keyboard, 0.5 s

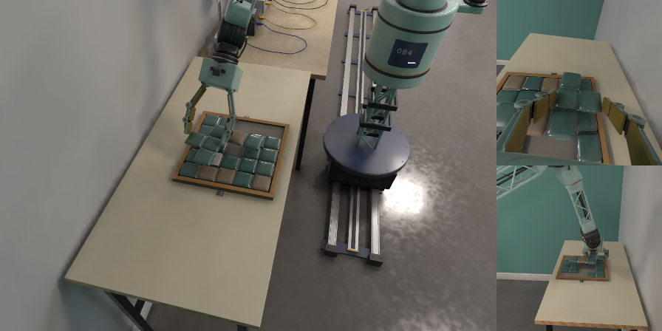R -148 821 817, -27 71 -65, -93 -3 36, 120. Base. Camera 915, 0 77 64, 100 1 0

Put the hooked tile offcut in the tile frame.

> d65 f16 w66 q5 x13
